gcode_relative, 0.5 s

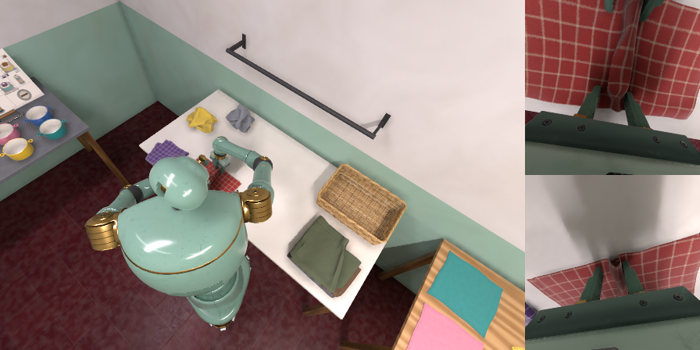R 505 -131 15, -10 14 -99, -79 -62 0, 35. L 420 -36 15, 10 -13 -99, -79 -62 0, 43. Base. Camera -300 -138 1288, 49 -16 -86, -21 -98 6

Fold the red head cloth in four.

T1 G91 G1 X-0.8 Y0.0 Z-1.0 A-0.1 B0.1 C0.1 S20.3
T2 G91 G1 X-0.2 Y0.8 Z0.0 A0.0 B0.0 C0.0 S20.4
